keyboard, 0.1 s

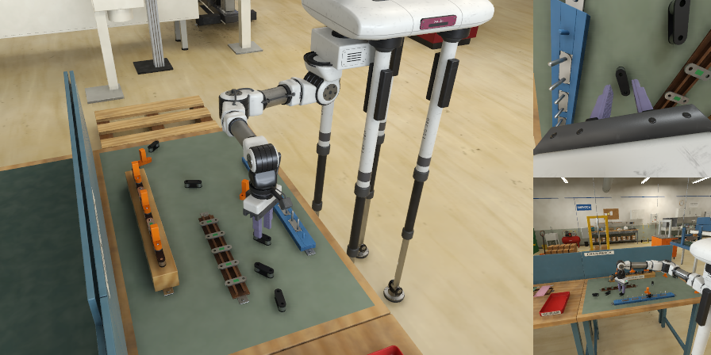R -4 834 966, 0 100 0, -56 0 -83, 34. Base. Camera 1738, 0 57 82, 100 -1 0

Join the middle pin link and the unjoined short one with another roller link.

> f8
